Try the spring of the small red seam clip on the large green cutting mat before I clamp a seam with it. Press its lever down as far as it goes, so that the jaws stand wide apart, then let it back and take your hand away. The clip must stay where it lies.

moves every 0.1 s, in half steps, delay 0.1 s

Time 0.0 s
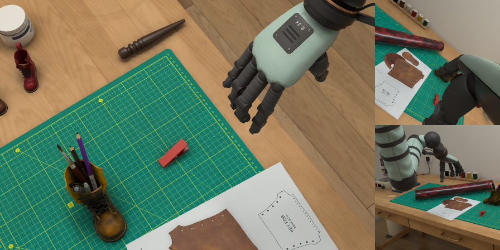C564 R525671337500600500417500444096t515488623i526605624m505606625r484606622l460602603e589644401

hold
Rt507504501i500503499m500501500
Rt537527501i501509496m500509499r500504499
Rt557557487i503525486m500522495r499514495l499505497
Rt548580466i504532477m500538483r497528485l498510493
Rt507585454i503528476m500534480r497530480l496516486
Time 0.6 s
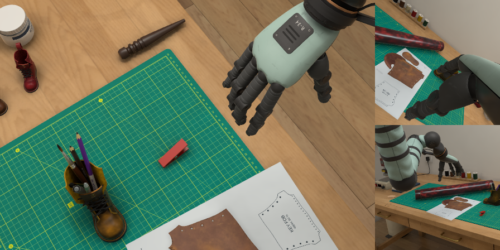C564 R525671337500600500417500444087t555515623i527616620m505618624r483612620l460603602e589644401

Rt484558466i502514486l496516484
Rt481527484i500504496m500508492r499509492l498507493
Rt489508497i500499501m500501499l499503497
Rt495494506i497475519m500475517r501489509l500499501
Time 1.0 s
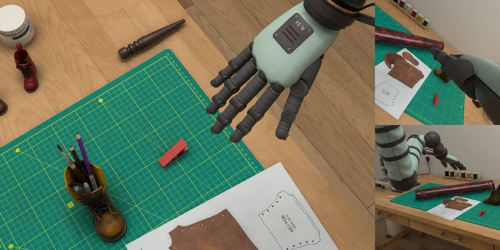C564 R525671336500600500417500444032t563599576i530640601m505652604r480642600l456619589e589644401

Rt492479512i494441528m500428520r505447521l505476513
Rt483465511i492421519m500402484r508409498l514436508
Rt470457501i494437503m500426455r507418457l515427478
Rt471464494i497466496r503457451l509451457
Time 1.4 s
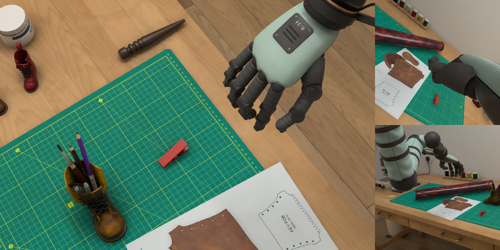C564 R525671337500600500417500444000t551581587i524583629m505575620r486583619l464586604e589644401

Rt482480494l503484465
Rt493493496i500498499m500498493l500498485
Rt497498498i500498500m500500495r500500495
R490510503504502504500
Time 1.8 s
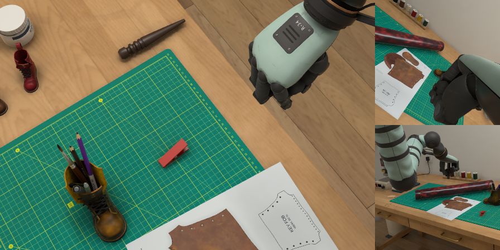C564 R525671337500600500417500444000t523547583i521549625m505543578r489540570l473538561e589644401

R472528506511506507500t498498498i500499500
R455548510515510513500
R441562513518510519500
R435570517514510521500
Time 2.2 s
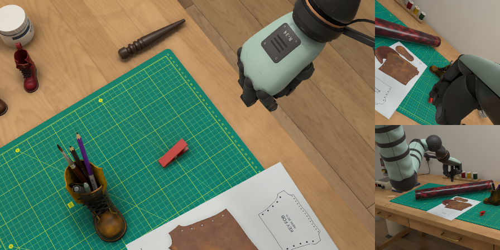C564 R519677338495600507415499447000t522545581i520548625m505544575r489540566l473538560e589644402

R431572518508510519500
R433576518500508518500
R433578518493508515500
R438580521487508511500
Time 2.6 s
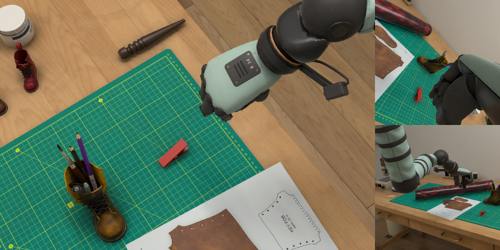C564 R503693342482597515412491453000t521544580i520547625m505544575r489540566l473538560e588645405

R437580519480506506500
R447580518478506500500
R459570513478508496500
R473556508482506496500
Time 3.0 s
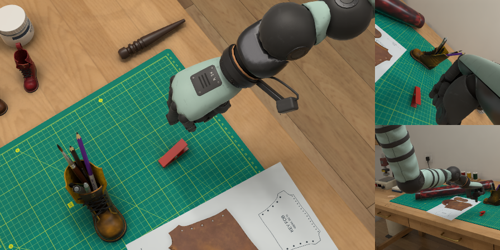C564 R490711346479598505410483460000t521544580i520547625m505544575r489540566l473538560e583645408

R483542507486504495500
R494528504490502495500
hold
hold
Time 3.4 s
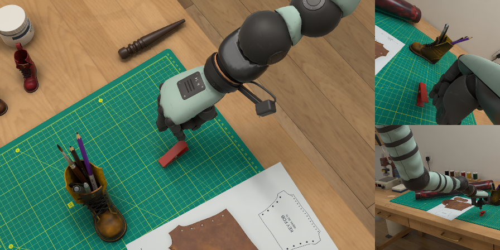C564 R486721347484599495408483465000t521544580i520547625m505544575r489540566l473538560e579644408

R498500500
hold
hold
hold
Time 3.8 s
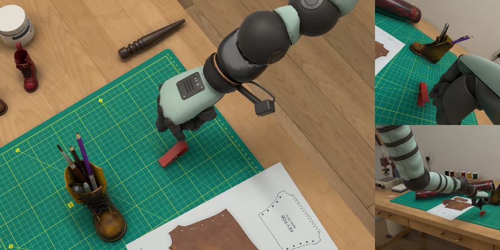C564 R486721347484599495408483465000t521544580i520547625m505544575r489540566l473538560e579644408

R500512498
R499524494
R500526496
R504522502
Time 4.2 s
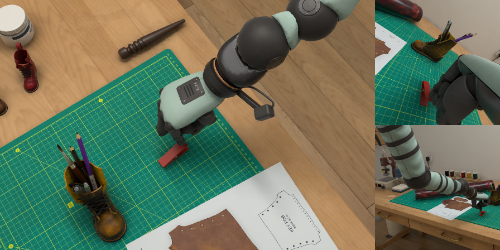C564 R486725346484599495408483465000t521544580i520547625m505544575r489540566l473538560e577643406

R504518504
R506520503
R506520505
R506518505
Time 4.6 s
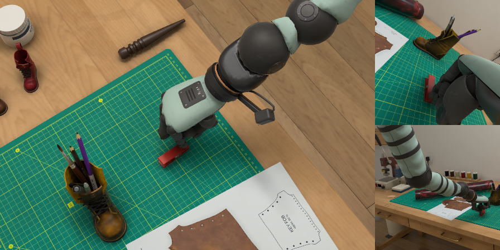C564 R486728346483598494408482465000t521544580i520546624m505544575r489540566l473538560e576643405

R506518505
hold
Ri500504501
hold
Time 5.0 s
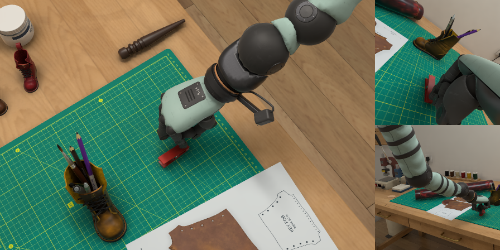C564 R486728346483598494408482466000t521544580i520544624m505544575r489540566l473538560e576642405

R508516505
R506508505
R504498504i500503501
R502490500i500503501
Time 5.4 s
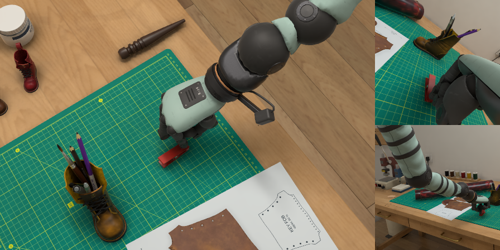C564 R486728346483598494408482465000t521544580i520546624m505544575r489540566l473538560e576643405

R498484498i500503501
R500478500i500505502
R500468500500500500500i500505502
R502456500496500502500i500502501
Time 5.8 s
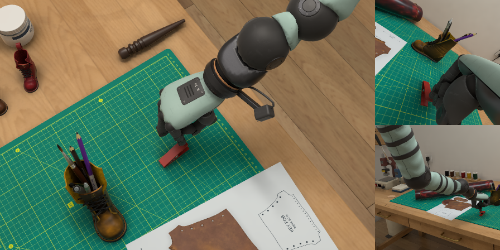C564 R486723346484599495408483465000t521544580i520548625m505544575r489540566l473538560e577643406

R506446503494500504500i500498499
R515434509496498502500
R523426508
R531426511498498498500
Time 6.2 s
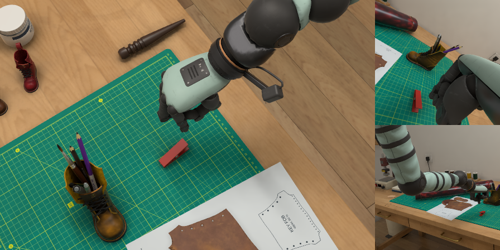C564 R488710347482598492408480465000t521544580i520545624m505544575r489540566l473538560e583646412

R539434515498496496500
R537450515500496496500
R531464509502496496500
R516482505
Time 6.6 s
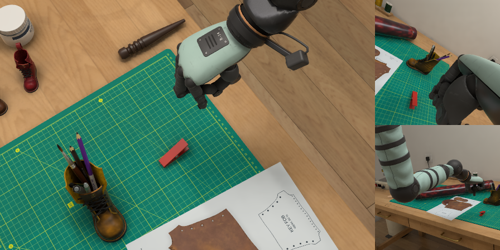C564 R496697350484598490409482463000t521544580i520545624m505544575r489540566l473538560e591648418

hold
hold
hold
hold
